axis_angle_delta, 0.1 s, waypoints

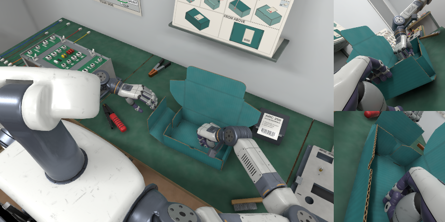R 503 -77 17, 3 13 -99, 24 96 13, 0, tips 21 44 80, 17 48 125, 6 44 75, -10 40 66, -22 38 59. L 486 187 98, 15 -54 -83, -22 80 -56, 60, tips 15 -9 124, 21 -84 125, 4 -84 125, -12 -85 122, -28 -87 109. Base. Camera -25 -306 913, 51 39 -77, 55 -83 -5

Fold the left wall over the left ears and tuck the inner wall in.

right position: 0.1 0.0 -1.0; rotation: -0.20 0.15 0.97 0.4; thumb: 0.0 0.0 0.0; index: 0.0 0.0 0.0; middle: 0.0 0.0 0.0; ring: 0.0 0.0 0.0; little: 0.1 0.0 0.0
left position: 0.2 -3.1 -3.6; rotation: -0.97 -0.26 0.06 12.1; gripper: 6.0; thumb: 0.0 0.1 0.0; index: 0.0 0.0 0.0; middle: 0.0 0.0 0.0; ring: 0.0 0.0 -0.1; little: 0.0 0.1 0.0
base: 0.0 -0.1 0.0
